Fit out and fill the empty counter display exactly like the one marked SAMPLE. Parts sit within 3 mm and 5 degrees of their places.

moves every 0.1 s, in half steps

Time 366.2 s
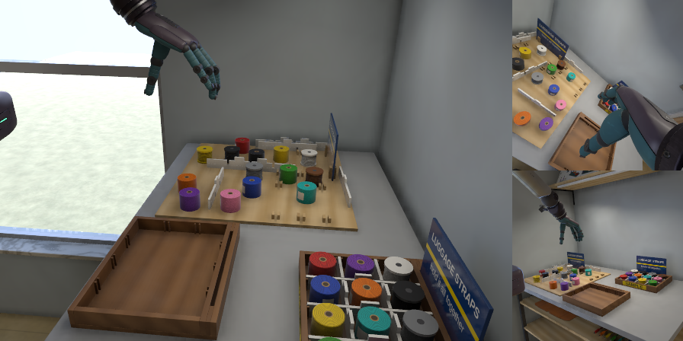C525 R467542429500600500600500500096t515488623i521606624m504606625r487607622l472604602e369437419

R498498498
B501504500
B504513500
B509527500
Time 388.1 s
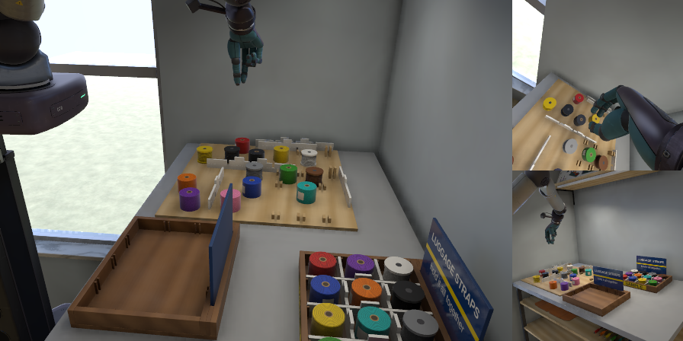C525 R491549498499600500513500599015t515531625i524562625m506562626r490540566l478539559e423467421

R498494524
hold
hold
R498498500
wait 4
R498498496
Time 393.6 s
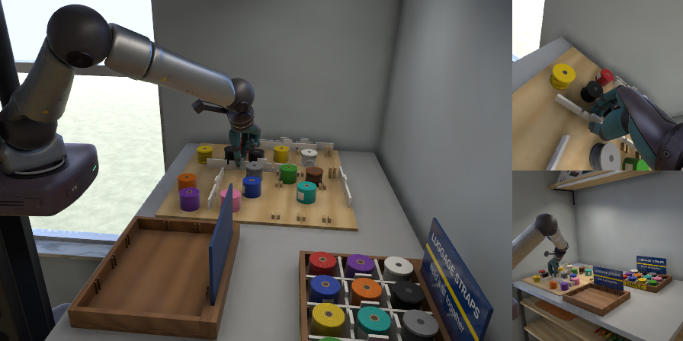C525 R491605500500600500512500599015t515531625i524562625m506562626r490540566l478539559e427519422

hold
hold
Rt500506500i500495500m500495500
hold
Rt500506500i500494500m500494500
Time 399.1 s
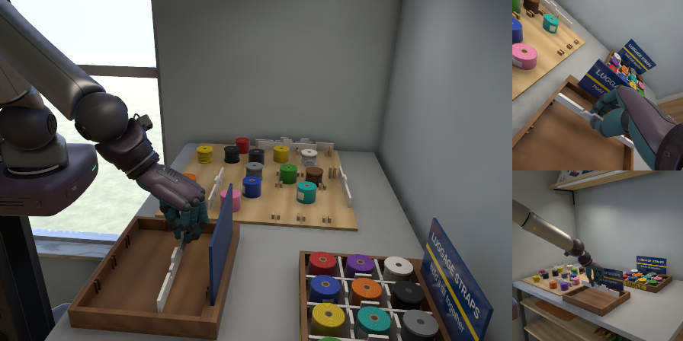C525 R471597396500600500600500492002t515538624i524555625m506555625r490541561l479540555e376495422

hold
Ri500497499
Rm500498499l501499500
hold
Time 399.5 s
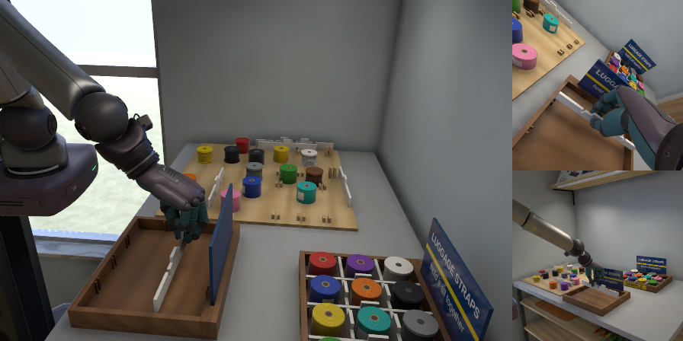C525 R471597396500600500600500492002t516538625i524555625m506555625r490541561l479539555e376495422

hold
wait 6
R498492500
R498486500
R498486500
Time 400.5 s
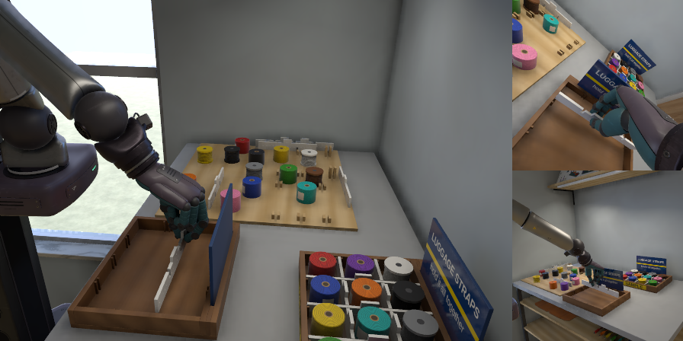C525 R471596396500600500600500492002t516538625i524555625m506555626r490541561l479539555e376495422

hold
R498500502496498498500
R500508504492498494500
R500514506490498492500
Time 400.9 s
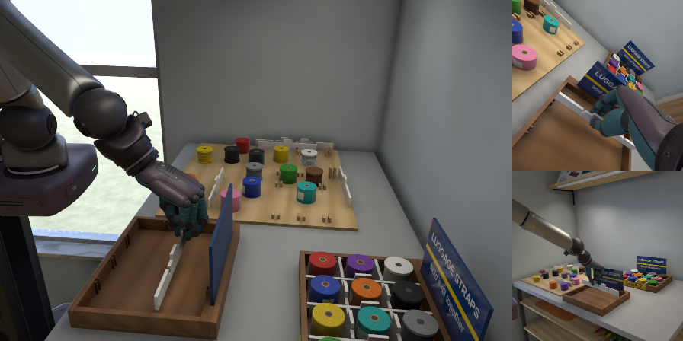C525 R471596396500600498600499492002t516538625i524555625m506555626r490541561l479539555e375495422

R500516508488498492500
R500514504
R498512504
R500508500
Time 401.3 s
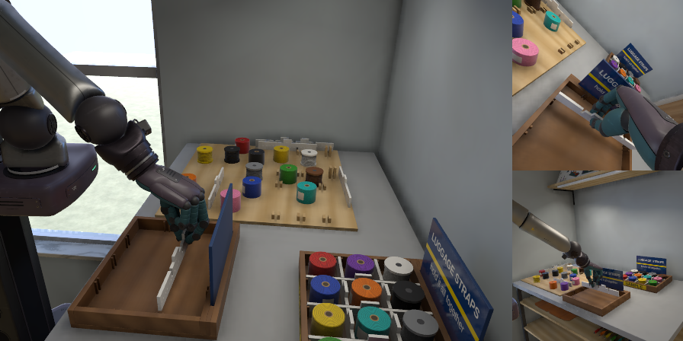C525 R472598397504600493600496493002t516538625i524555625m506555626r490541561l479539555e375495422

R498508502
R498508502
R498508502
hold
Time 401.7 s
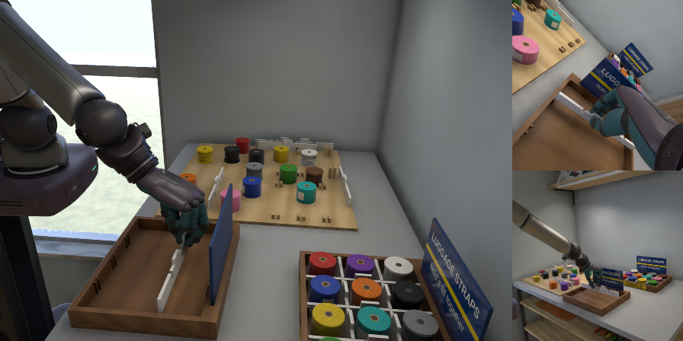C525 R472600397504600493600496493002t516538625i524555625m506555626r490541561l479539555e376495422

R500504500
hold
hold
hold
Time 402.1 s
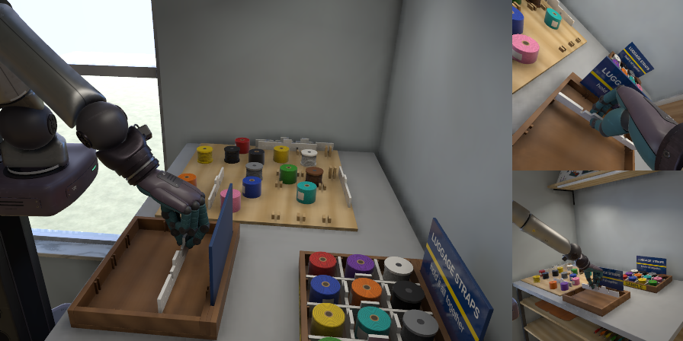C525 R472600397504600493600496493002t516538625i524555625m506555626r490541561l479539555e376495421

hold
hold
hold
R498496502
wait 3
R498500500
R498502500
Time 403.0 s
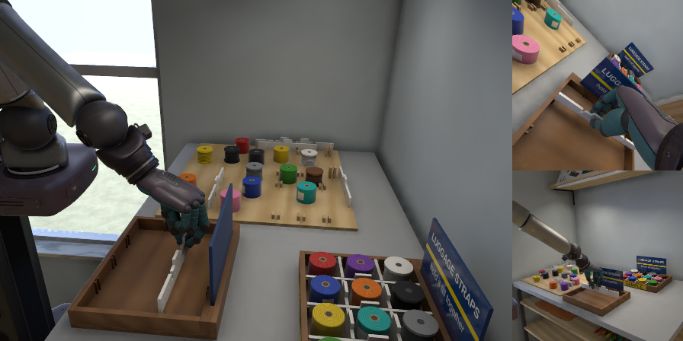C525 R472600397504600493600496493002t516538625i524555625m506555626r490541561l479539555e376495421

R498504500500502500500
hold
R498504502
hold
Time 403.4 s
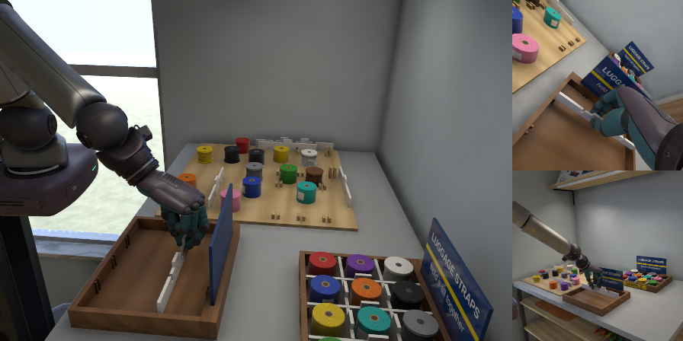C525 R472601397504600493600496492002t516538625i524555625m506555626r490541561l479539555e376495421

R498502500
R500502500500498500500
hold
hold
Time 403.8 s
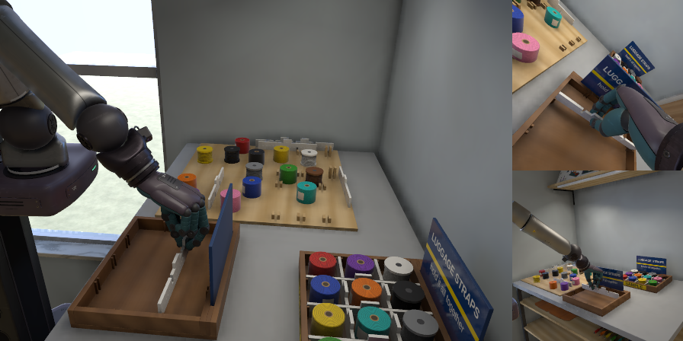C525 R472601397504600493600496493002t516538625i524555625m506555626r490541561l479539555e377496421

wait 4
R498508500
R498516500498500500500
R498522502
R498520502
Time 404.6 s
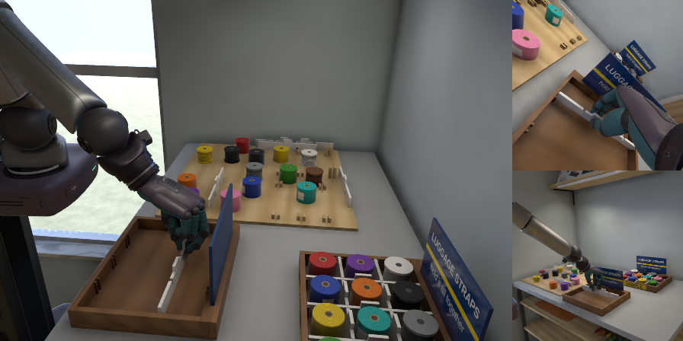C525 R472603396503600493600496493002t516538625i524555625m506555626r490541561l479539555e377496420

R498516502
R498510500
R498506500
hold
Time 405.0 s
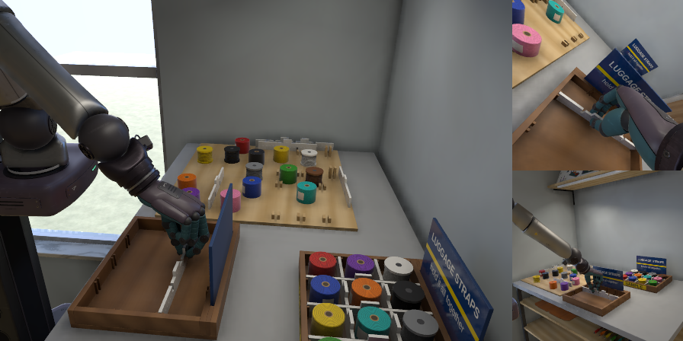C525 R471606397503600493600496493002t516538625i524555625m506555626r490541561l479539555e378497419

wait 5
Rt500502499i500499499m500499499
Rt500499500i500499500m500499500
Rt500498500i500502500m500502500
Rt500496500i500504500m500504500
Rt500494500i500506500m500507500r500500501l500500501
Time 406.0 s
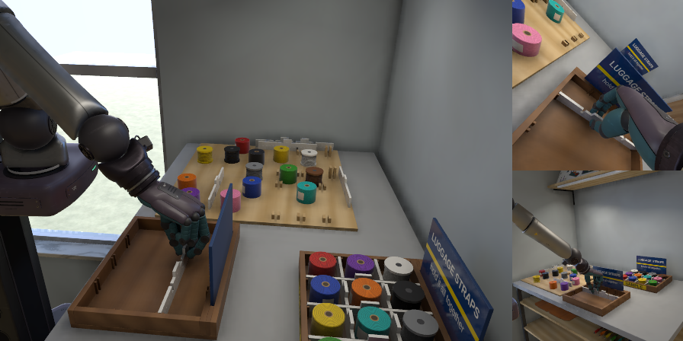C525 R471606397503600492600496493008t515535624i524558625m506558625r490541561l479539555e378497418

Rt500496500m500505500r500500502l500500502
Ri499503500r500499503
Ri499501500r500499503l500500502
R500490500r500500502
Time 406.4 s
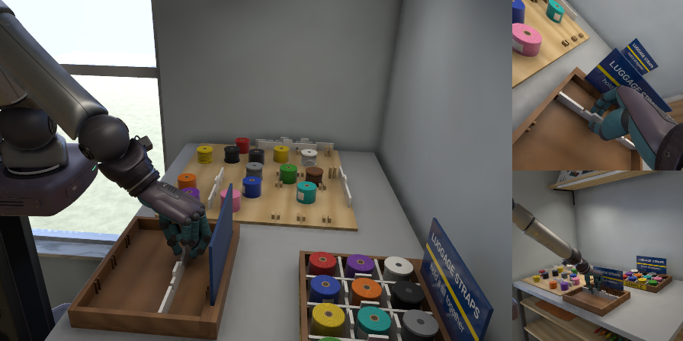C525 R471606397503600492600496493015t515532624i524562625m506562625r490540564l479539558e378497418

R500476500r500500502l500500502
R500452500
R498430502
R498410502
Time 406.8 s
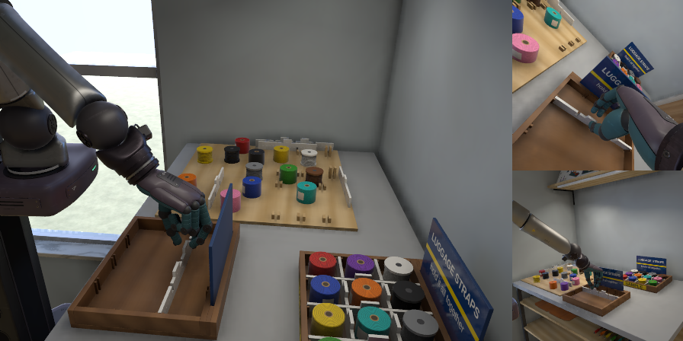C525 R472599397504600492600496493015t515532624i524562625m506562625r490540566l479539559e376495422

R498392502
R498386502
R498386502
R498398502
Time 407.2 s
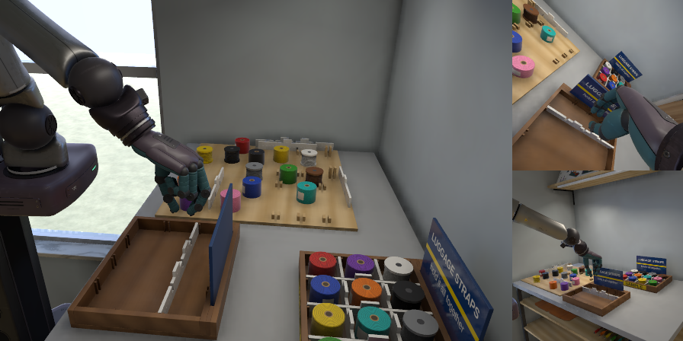C525 R471582397504600492600496493015t515532624i524562625m506562625r490540566l479539559e372490431

R500410502
R500426500
R500442500
R498460500
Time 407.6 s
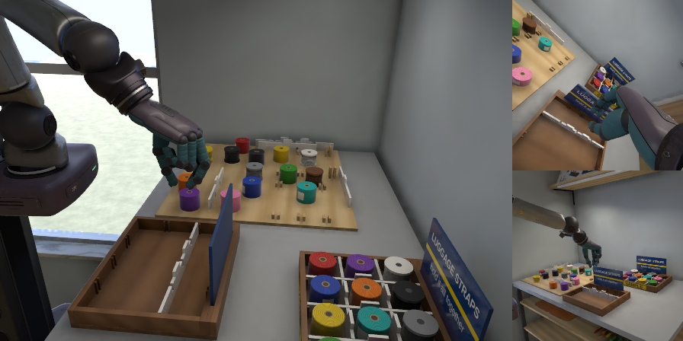C525 R472570397503600492600496493015t515532624i524562625m506562625r490540566l479539559e370488438

R498476500
hold
hold
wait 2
Rt499499500i500502500m500499499
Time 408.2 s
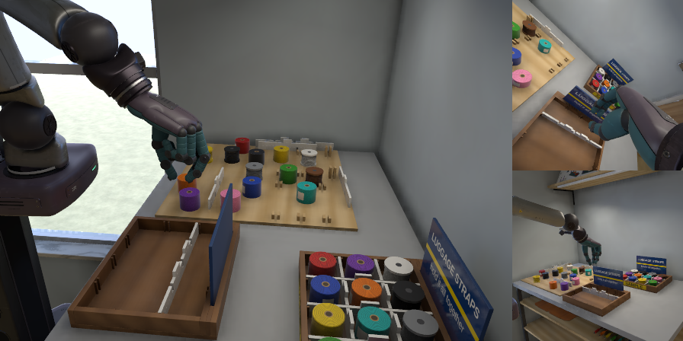C525 R471568397503600492600496493015t515532624i524562625m506562625r490540566l479539559e370488440

Rt499490502i499513503m499492494
Rt499474502i496527502m499482476
Rt500465500i493536499m499482459
Rt501468497i494530496m501492461
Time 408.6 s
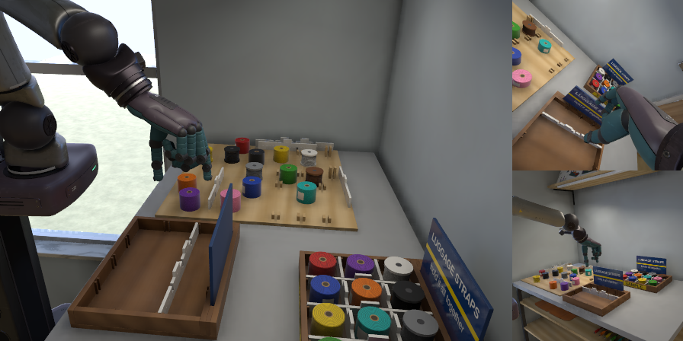C525 R471568397503600492600496493051t515503626i518596627m505542591r490540566l479539559e370488440

Rt501479496i496516496m501499479
Ri498506498m501500493
Rm500501495
Rm500501496
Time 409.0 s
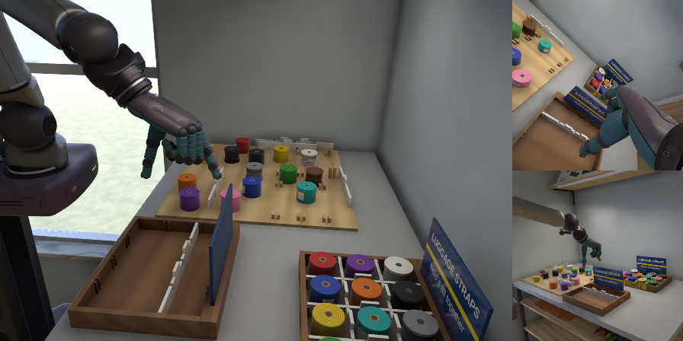C525 R471568397503600492600496493072t515488623i516606624m506543575r490540566l479539559e370488440

R502500510t500502501i500498501
R508502524
R517506546
R527510570502500500500
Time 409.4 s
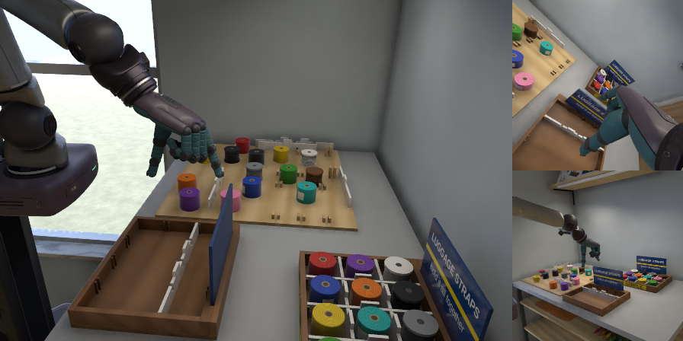C525 R473569400503600492600496493069t515490624i516604624m506544574r490540566l479539559e370487441

R535514592506500500500
R544516611510500498500
R548520625514500500500
R552520633518500500500
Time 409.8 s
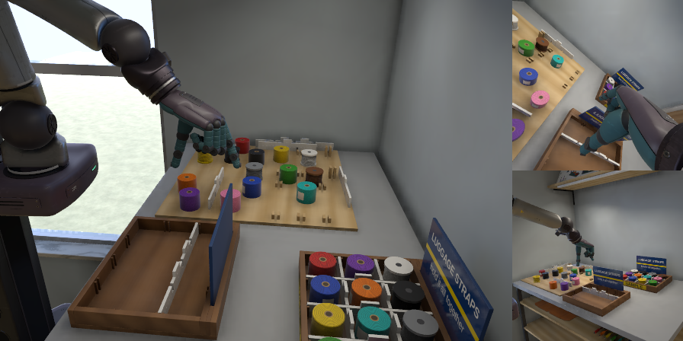C525 R480572417504600498600496493068t515490624i516604624m506544574r490540566l479539559e374486444

R554522637520500500500
R554522637520500500500
R554522637520500500500
R554520639520500500500
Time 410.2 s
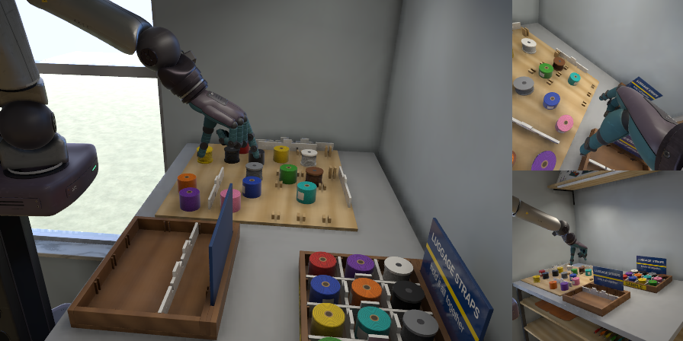C525 R489575439504600508600497493068t515490624i516604624m506544574r490540566l479539559e380487444

R554520639520500500500
R554520639522500500500
R554522637522500500500
R554522637522500500500
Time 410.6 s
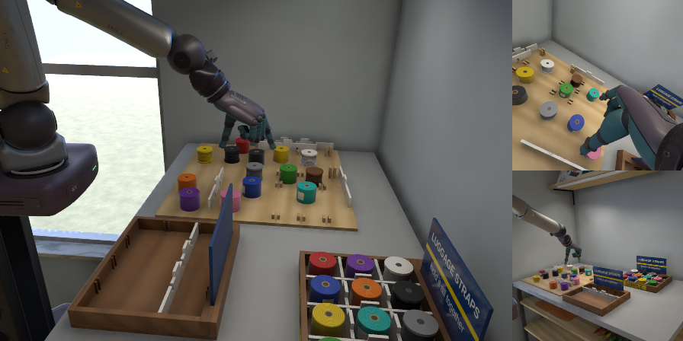C525 R499579460504598519600498492068t515490624i516604624m506544574r490540566l479539559e389488444

R554522637520500498500
R554522639520500498500e578520515
R552522639520500498500e580524523
R552522637520500500500e580526529
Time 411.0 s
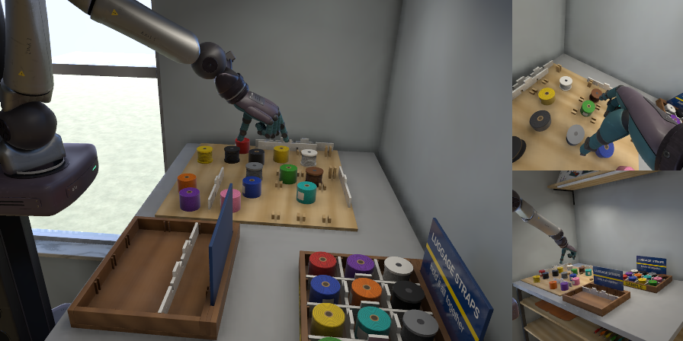C525 R508582482504595530600498492068t515490624i516604624m506544574r490540566l479539559e401491446

R552522637522500500500e581528541
R552522637522500500500e581532547
R554522637522500500500
R554522637520500500500
